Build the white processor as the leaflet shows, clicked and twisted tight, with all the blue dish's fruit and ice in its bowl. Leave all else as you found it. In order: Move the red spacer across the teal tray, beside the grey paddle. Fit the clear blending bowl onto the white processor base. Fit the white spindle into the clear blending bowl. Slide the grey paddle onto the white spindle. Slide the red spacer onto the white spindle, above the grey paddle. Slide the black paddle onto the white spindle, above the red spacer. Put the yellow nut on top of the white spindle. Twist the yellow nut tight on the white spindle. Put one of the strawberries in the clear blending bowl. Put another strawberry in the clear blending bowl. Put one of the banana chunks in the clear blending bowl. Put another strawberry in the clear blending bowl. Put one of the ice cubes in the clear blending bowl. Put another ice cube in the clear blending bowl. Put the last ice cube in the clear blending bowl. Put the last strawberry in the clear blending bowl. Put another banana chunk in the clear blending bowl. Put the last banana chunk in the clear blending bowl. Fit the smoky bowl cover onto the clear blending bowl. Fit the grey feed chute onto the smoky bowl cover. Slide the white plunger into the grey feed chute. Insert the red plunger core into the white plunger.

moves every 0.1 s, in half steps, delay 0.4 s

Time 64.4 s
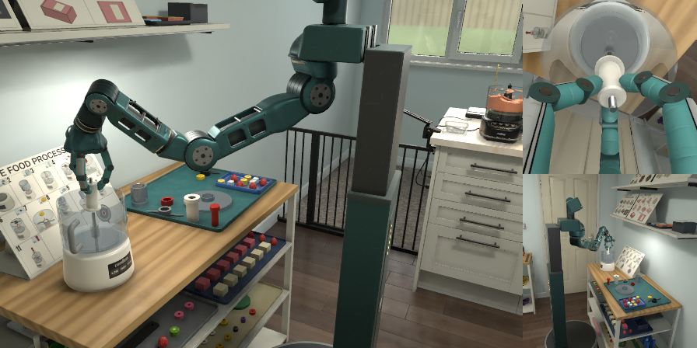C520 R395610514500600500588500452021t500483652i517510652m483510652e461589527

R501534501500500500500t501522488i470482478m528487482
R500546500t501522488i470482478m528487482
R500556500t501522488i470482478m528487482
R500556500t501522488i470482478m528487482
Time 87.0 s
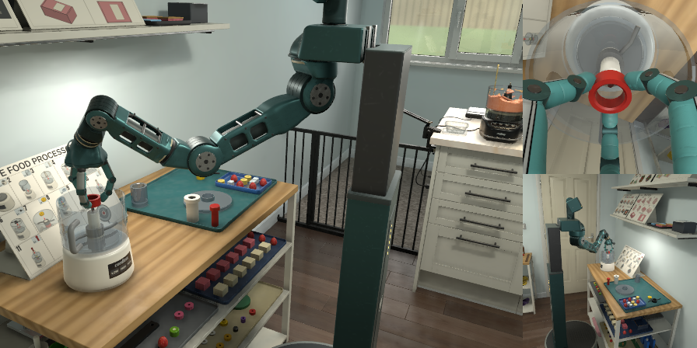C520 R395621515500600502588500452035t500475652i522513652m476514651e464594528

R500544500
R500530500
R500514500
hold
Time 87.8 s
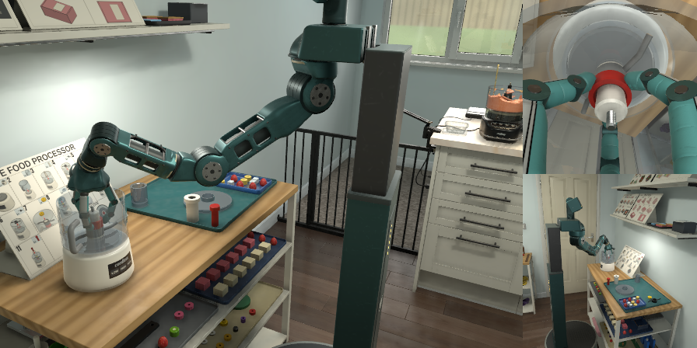C520 R395634515500600501588501452035t500475652i522513652m476514651e467600530

Rt500499500i501500500m499500500
Rt500499499i501501499m499501499
Rt500499499i501501499m499501499
Rt500495500i505503500m496503500
Rt500493501i506504500m494503501
Rm496502501
Ri502501500m499500500
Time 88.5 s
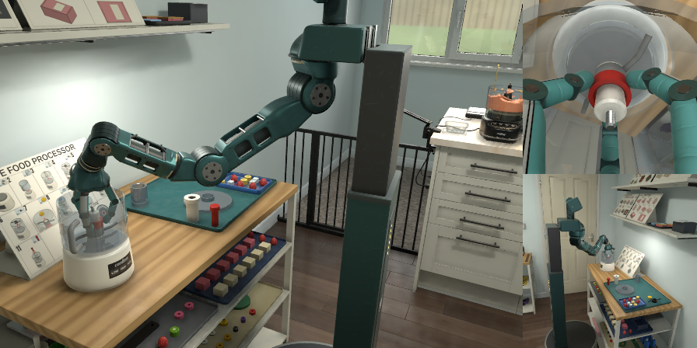C520 R395634515500600501588501452041t500472652i525514652m473515652e467600530

R500496500
R500472500
R500442500
R500412500
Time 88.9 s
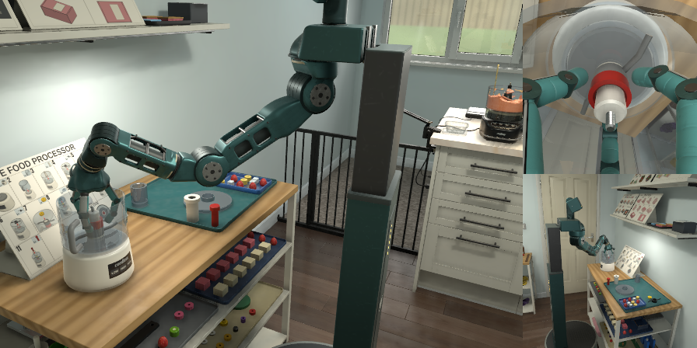C520 R395634515500600501588501452054t500465652i530517652m469518652e467600530

R500390500
R500378506
R501380516500502500500
R500394544501504501500
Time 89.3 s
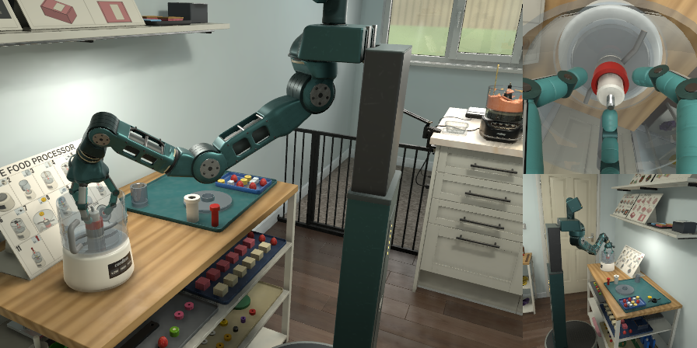C520 R395623515500600501588501452053t500465652i530517652m470518652e464596529

R498412575501508501500
R497442600501510501500
R497468617501512501500
R499488623501512501500
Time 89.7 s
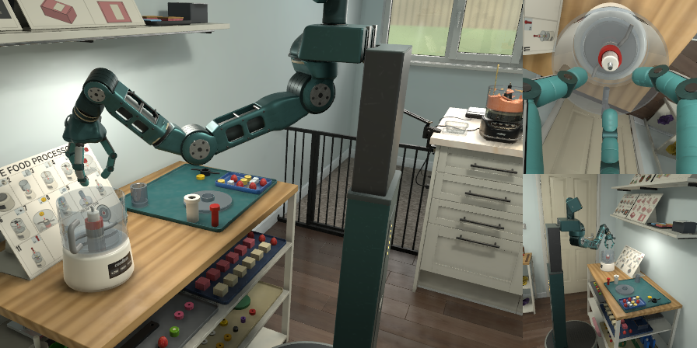C520 R395598519499600502587502451053t500465652i530517652m470518652e458582528

R499496623503512503500
R503500622504514502500
R506500622504514502500
R510502624503512503500
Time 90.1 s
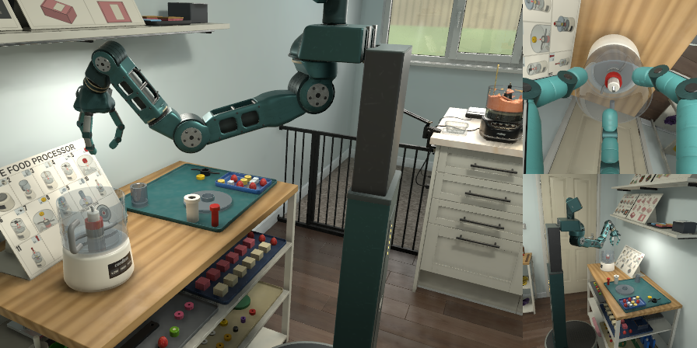C520 R395589543497600502583503444053t500465652i530517652m470518652e454581541

R513504624503512503500
R515506622501514501500
R518508622503514500500
R522510621504512502500
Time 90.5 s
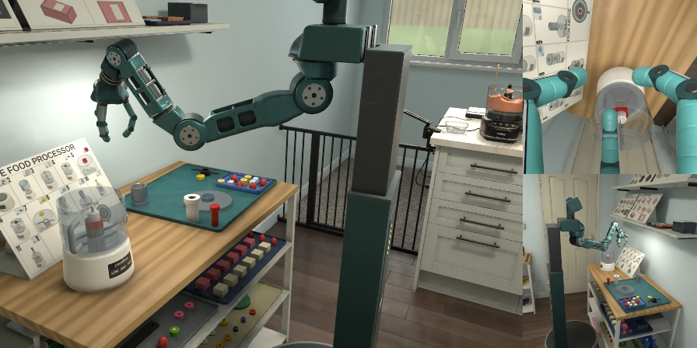C520 R396589570496600505577506436053t500465652i530517652m470518652e453584557

R525510619503512503500
R528512619501512501500
R529514620503512500500
R533516619503512500500
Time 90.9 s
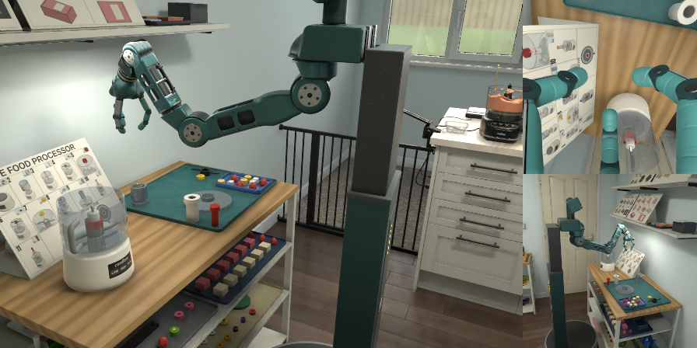C520 R401591597495600507570508429053t500465652i530517652m470518652e456587573

R536516616504512502500
R539518613504512502500
R542520614503512500500
R543520612503512500500
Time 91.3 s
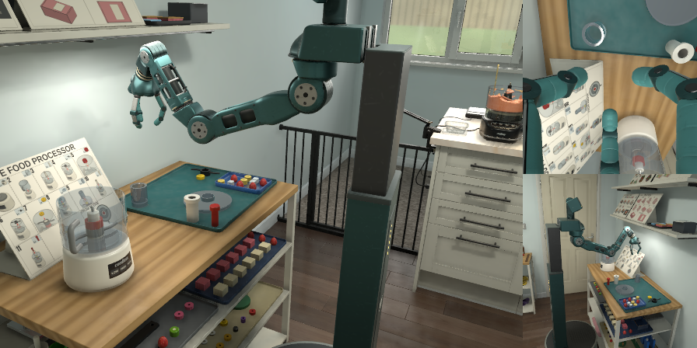C520 R408594623496600508563509423053t500465652i530517652m470518652e461588588

R545520614503512500500
R545522611503512500500
R545522611504512502500
R546522612504512502500
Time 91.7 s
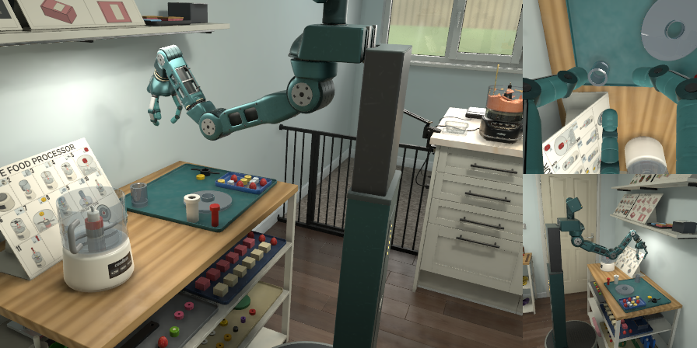C520 R417598648496599511556511418053t500465652i530517652m470518652e468589601

R546522612503512500500
R546522610503512500500
R546522610504512502500
R545520608506512500500
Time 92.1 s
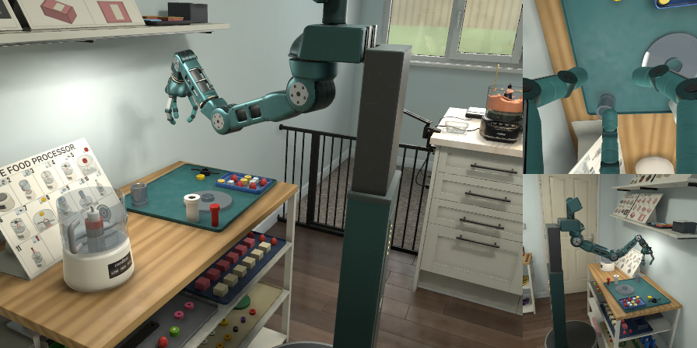C520 R428603672497599513548512413053t500465652i530517652m470518652e476587613

R540518602504510499500
R529514579503508500500
R520508555
R509504527504502502500
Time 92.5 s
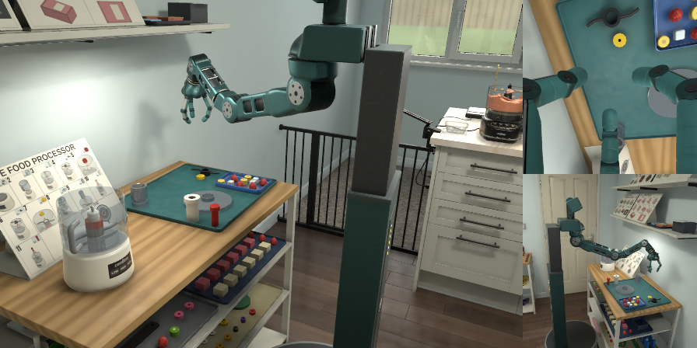C520 R438608696499599514540513409053t500465652i530517652m470518652e483578623

hold
hold
hold
R500500500
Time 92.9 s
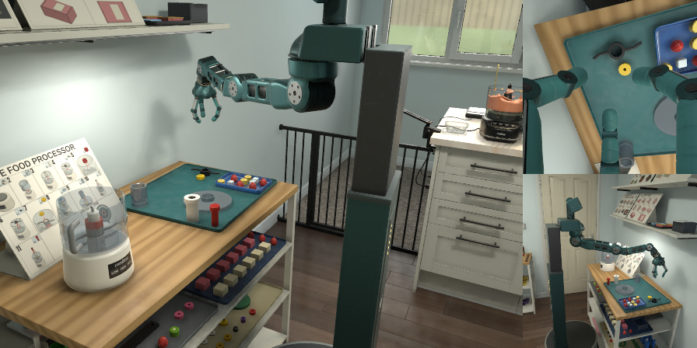C520 R444610709500599515536514408053t500465652i530517652m470518652e487565629

hold
R500502500
R500510500e499508501
R499522499e500520503
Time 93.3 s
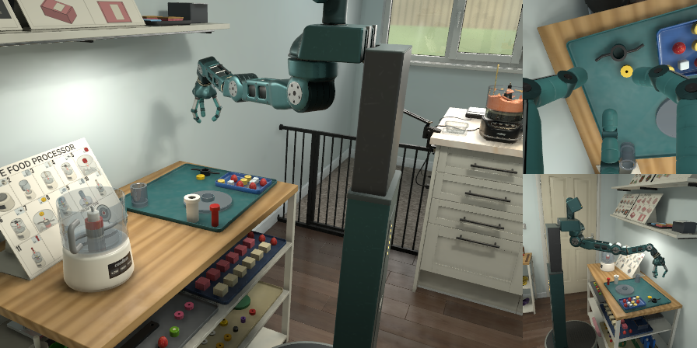C520 R444611709499599516536515408053t500465652i530517652m470518652e487566629

R500534500e499532501
R500542500e501540501
R500546500e500540500
R500538500e500536503
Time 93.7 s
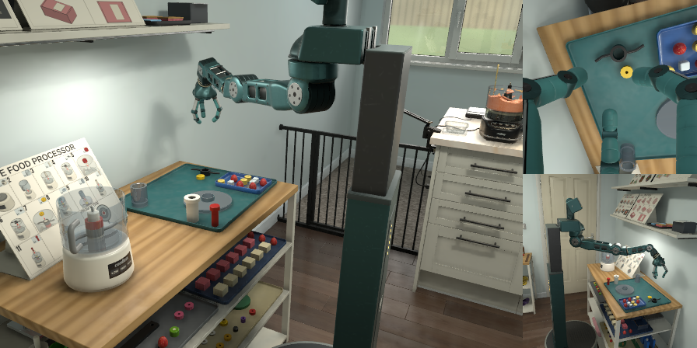C520 R444613709499599516536515408053t500465652i530517652m470518652e487568629

R500536500e500536500
R500534500e500534500
R500530500e500532500
R500530500e500532500
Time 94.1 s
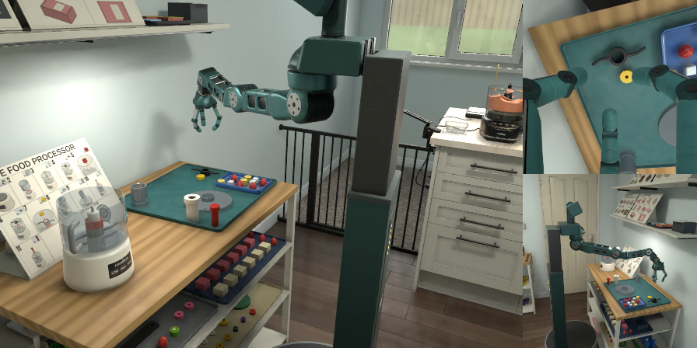C520 R444623709500599516536515408053t500465652i530517652m470518652e487576629

R499534499e500534500
R499532499e500532500
R500528500e500530500
R500530500e499532501
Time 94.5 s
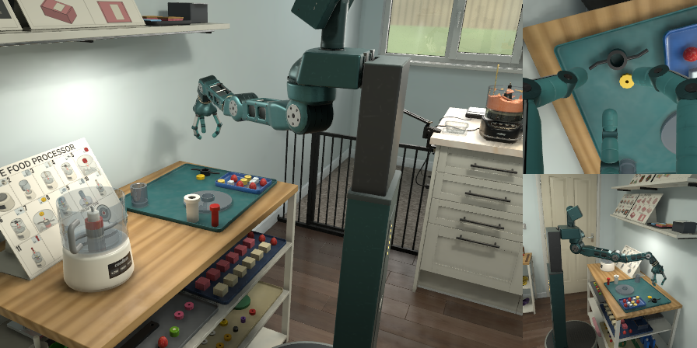C520 R444630709499599516536515408053t500465652i530517652m470518652e487584629

R500538500e500538500
R500540500e500540500
R500540500e500538500
R500536500e500534500
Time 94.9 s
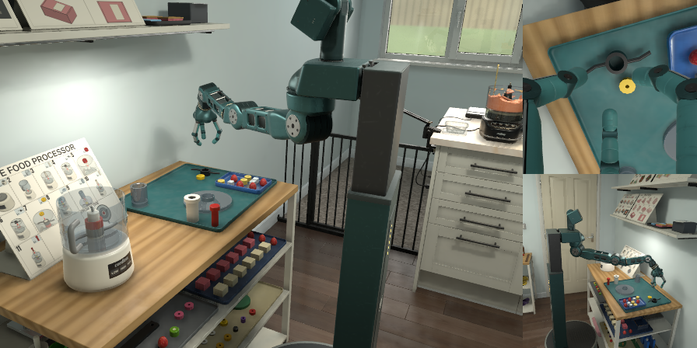C520 R444637709499599516536515408053t500465652i530517652m470518652e487591629

R501534499e500534503
R501528499e500532503
R500528500e500530500
R500530500e500530503
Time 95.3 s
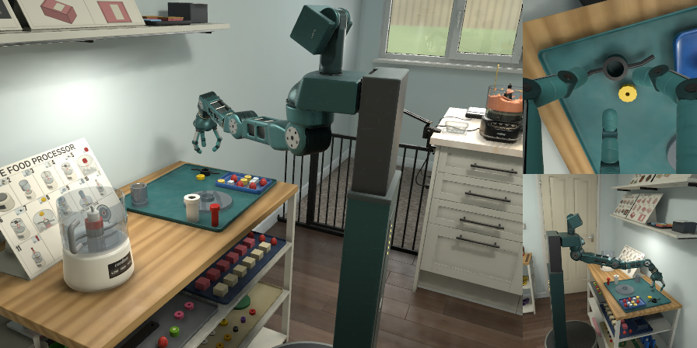C520 R444645709499599516536515408053t500465652i530517652m470518652e487599629

R500530500e500530500
R500528500e500528503
R500520500e499526501
Re499514501
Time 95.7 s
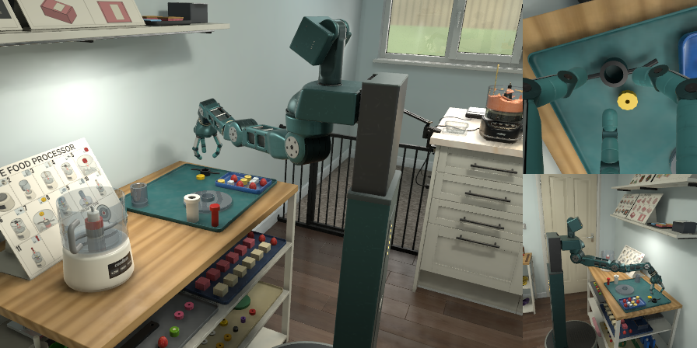C520 R444652709499599516536515408053t500465652i530517652m470518652e487606629

hold
hold
hold
hold
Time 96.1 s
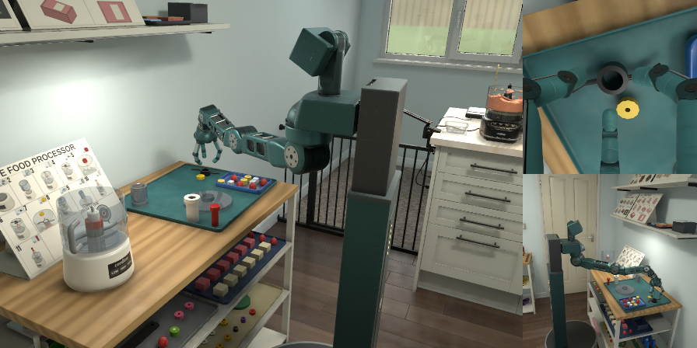C520 R444656709499599516536515408053t500465652i530517652m470518652e487611629

R497522497497500508500t500499500i501501500m499501500
R494540497494500514500
R499550499494500511500t500499500
R500546500
R500540500
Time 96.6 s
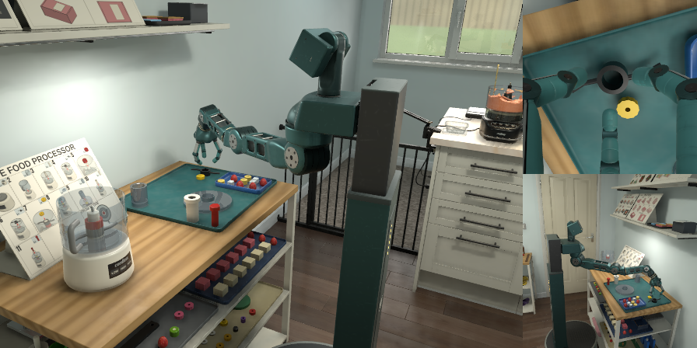C520 R443656709499599516536515408053t500465652i530517652m470518652e487613629

R499528499
R500516500
hold
R500502500
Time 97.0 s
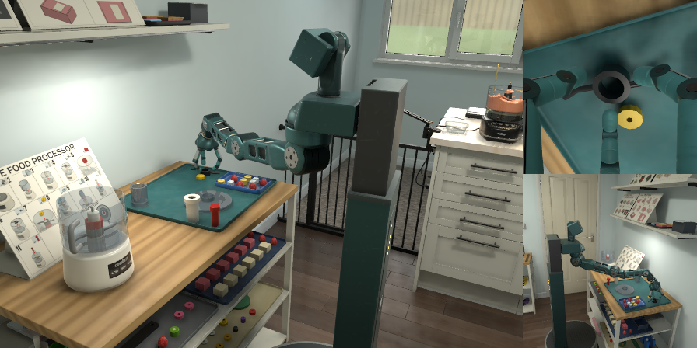C520 R443666708492599513535515408056t500464653i531518652m469518652e489617629

hold
hold
hold
Ri501501501
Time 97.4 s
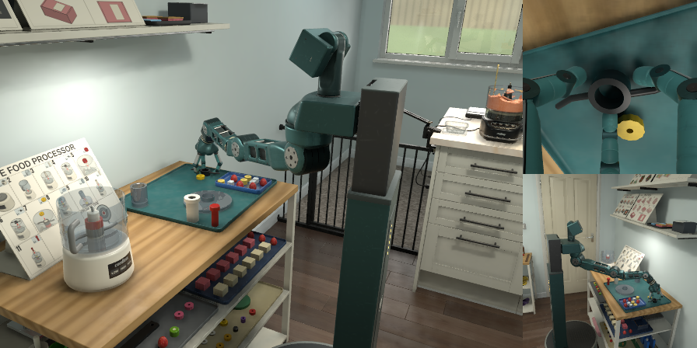C520 R443669708492599513535515408055t500464653i531518652m469518652e489618629

Rt500506500i496498500m504498500
Rt500511500i491495500m509495500
Rt500512500i490494500m510494500
Rt500505500i490494500m510494500
Rt500506497i494496497m507496497
Rt500519491i478487488m523487487
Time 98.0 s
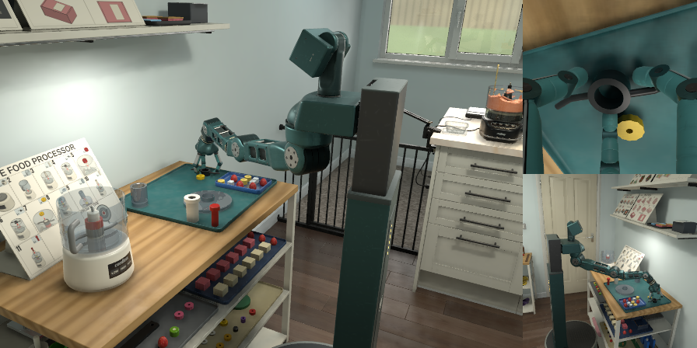C520 R443669708492599513535515408047t500470653i528516652m472516652e489618629

Rt500530484i466480476m535479475
Rt500530483i465480475m536479474
R500488500t500523488i472484483m529483482
R500466500t500522489i473485484m528484483
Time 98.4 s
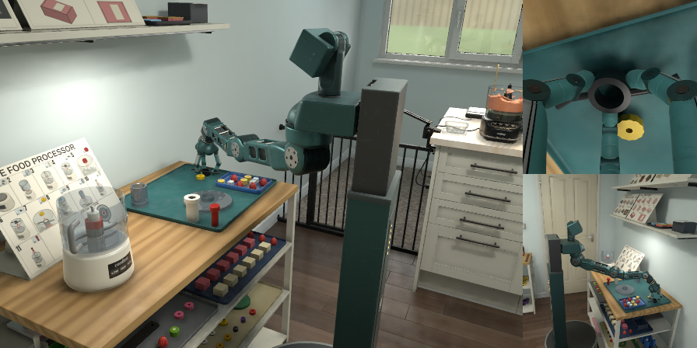C520 R443669708492599513535515408038t500474652i523514652m476514652e489618629

R495438494501498501500
R487414480501496501500
R472410458500492500500t500524489i471484483m530482482
R456420432499490499500t500527486i468482479m533480478
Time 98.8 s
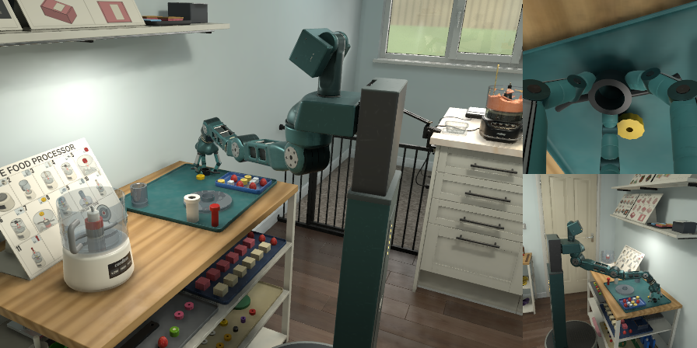C520 R443666708492599513535515408036t500475651i523513652m476514652e489617629

R443436411499486499500t500530484i465480475m536479474
R436448404499484499500t500531482i463479473m538478472
R433452401499484499500
R435454400499484499500
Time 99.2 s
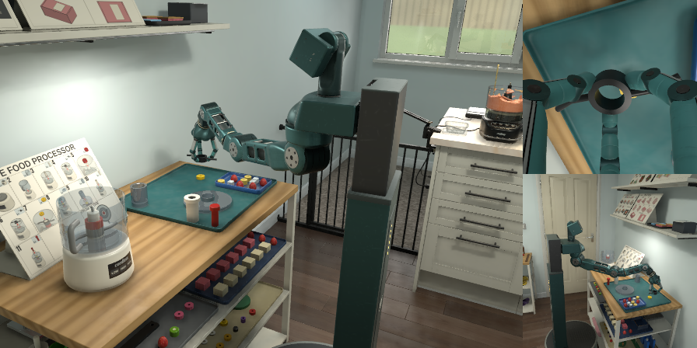C520 R437648700491599513540516410036t500475652i523513652m476514652e485618626

R439456398499484501500
R441456397499484501500t500528485i466480476m535479475
R442458396499482499500t500529484i465480475m536479474
R445458393499482499500t500528485i466480476m535479475
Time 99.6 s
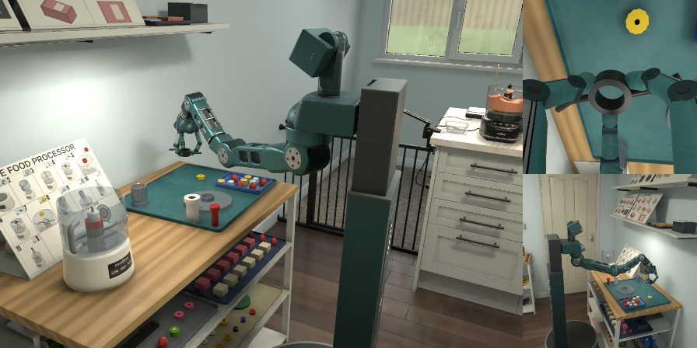C520 R422637679490599512550516415036t500475651i523513651m476514652e476620618

R449460392500484500500t500523489i472484483m529483482
R452462389500482500500t500521490i473485484m528483483
R455464386499482499500
R459466385497482500500m528483483
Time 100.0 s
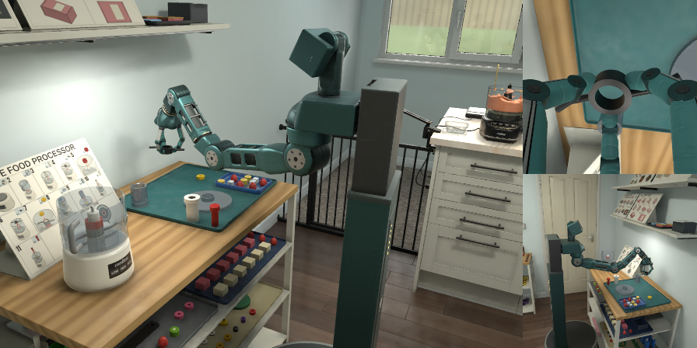C520 R409628656488599511561515422036t500475651i523513651m476514652e466618608

R464468384499482501500
R468470383500482500500
R471472380499480499500
R474474380499480499500
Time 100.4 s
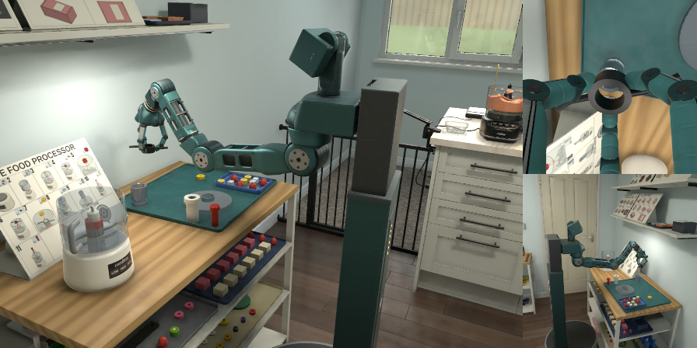C520 R399620632487599509571515431036t500475651i523513652m476514652e458615595

R480476377500482500500
R485478378500482500500
R488482378500480500500
R492484377499480501500
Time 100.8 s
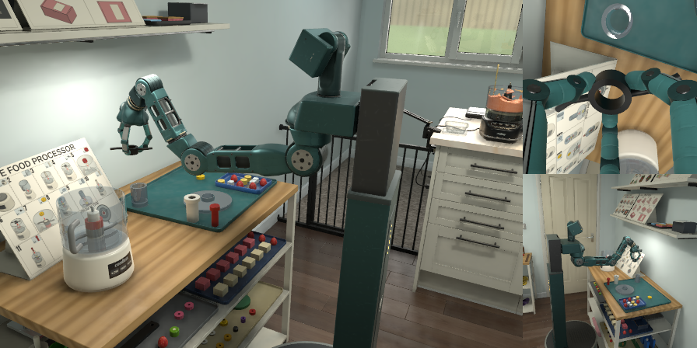C520 R392614606486599507580515442036t500475651i523513652m476514652e452613581

R497486375497482500500
R500486375499482499500
R504490374500480500500
R508492373500480500500
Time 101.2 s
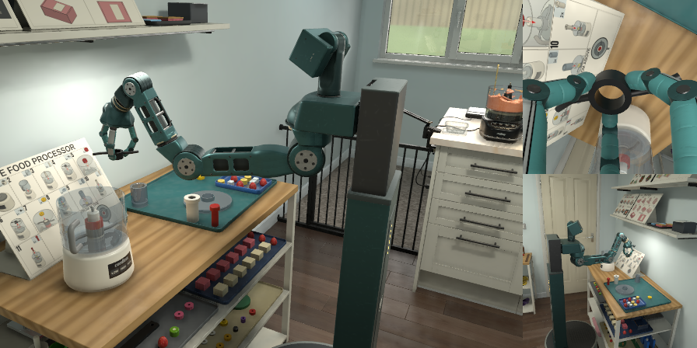C520 R389610579485599505587516454036t500475651i523513652m476514652e449611565

R512494375500482500500
R515496377500482500500
R518498378497482500500
R521500381497482500500
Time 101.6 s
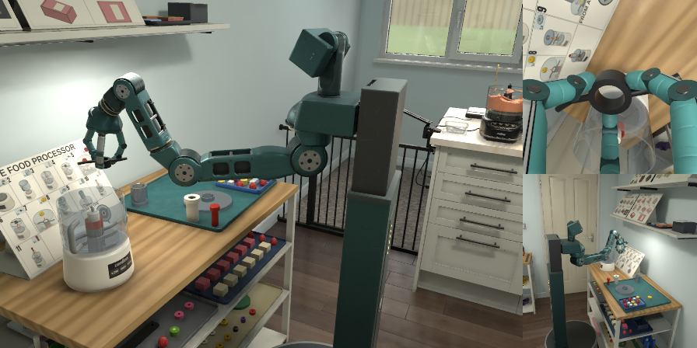C520 R389608551485599503593515467036t500475651i523513652m476514652e449609548

R520506403500484500500
R514516435500490500500
R507518466
R503510489499498501500
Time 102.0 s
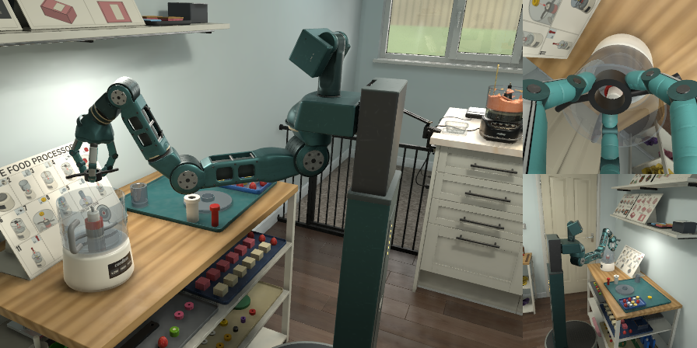C520 R392607524484599500597515480036t500475651i523513652m476514652e453608532

hold
hold
hold
R501516501500500494500i473485484m528482483
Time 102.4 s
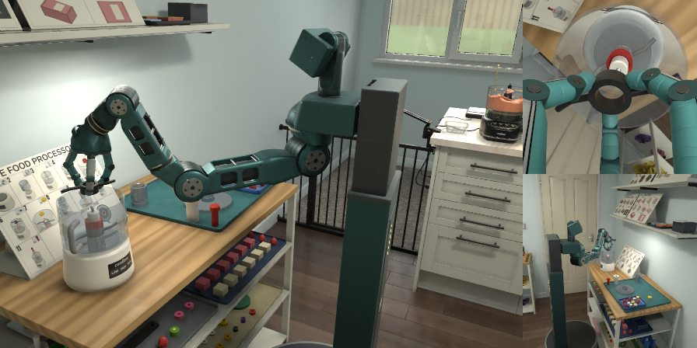C520 R394610515484599499598516484036t500475651i523513652m476514652e455611526

R501534501502500490500i473485484m528482483
R501548501500500492500i473485484m528482483
R501552501i473485484m528482483
R500544500i473485484m528482483
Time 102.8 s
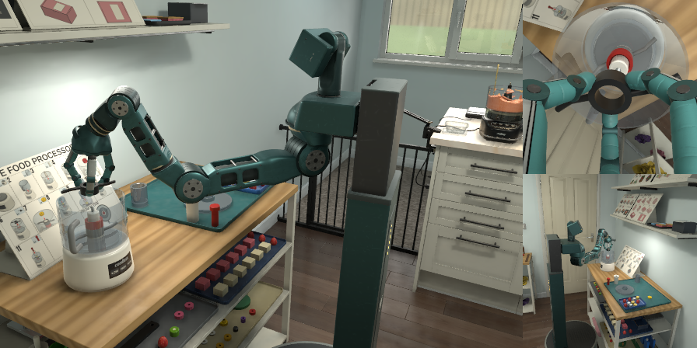C520 R394611515485599499598514485036t500475651i523513652m476514652e455611527

R500530500i473485484m528482483
R500526500i473485484m528482483
R500528500i473485484m528482483
R500526500t500521491i473485484m528482483
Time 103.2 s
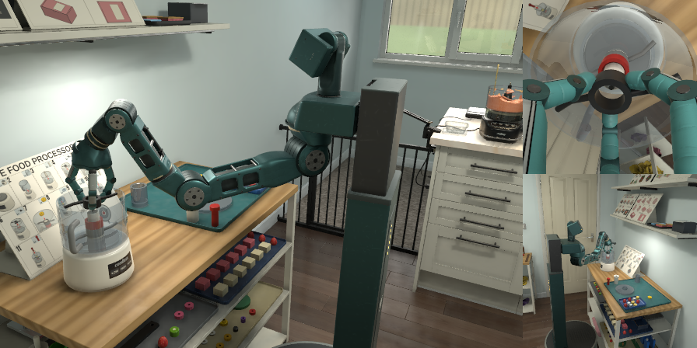C520 R395622515489599499598511485036t500475651i523513652m476514652e456618528

R500520500i473485484m528482483
R503512500i473485484m528482483
Ri473485484m528482483
R500500500i473485484m528482483
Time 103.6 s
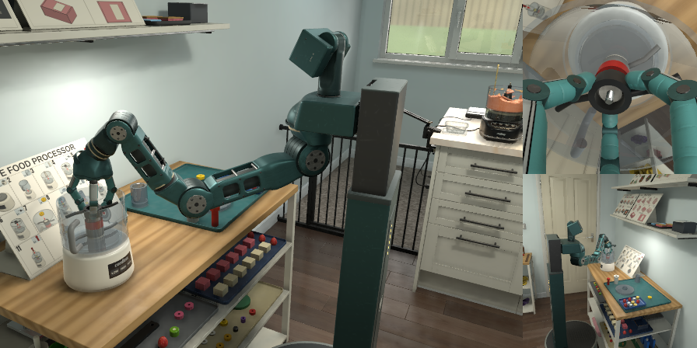C520 R395627515489599499598511485036t500475651i523513652m476514652e457623528

Ri473485484m528482483
Rt500516493i479489489m522486488
Rt500506498i492496497m508495497
Rt500499500i501500500m499500500
Rt500499500
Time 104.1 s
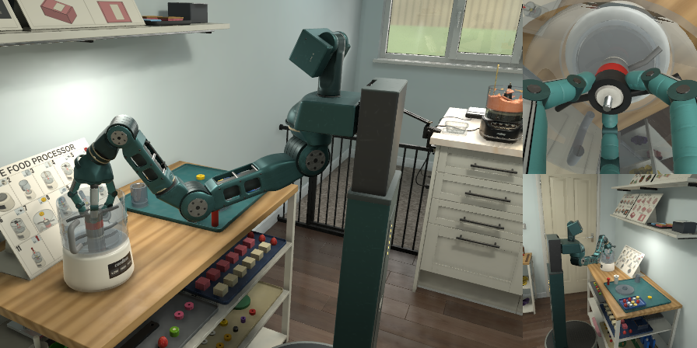C520 R395629515489599499598511485036t500475652i523513652m476514652e457625528

R500502500t500498500i501501500m499501500
Rt500498500i501501500m499501500
Rt500494500i505503500m496502500
Rt500493500i507504500m494503500
Rt500494500i505503500m496502500
hold
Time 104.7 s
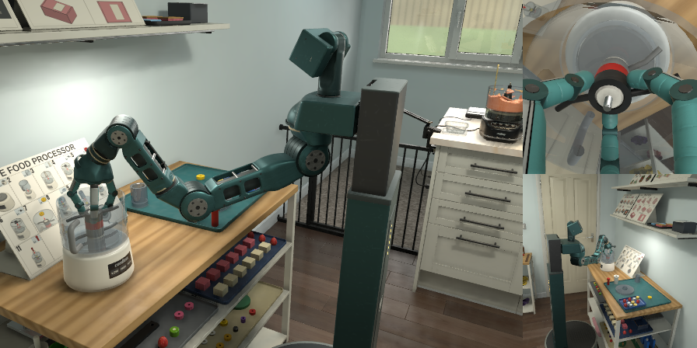C520 R395629515489599499598511485042t500472652i525515652m474515652e458625528

R500494500
R500470500
R500442500
R500410500
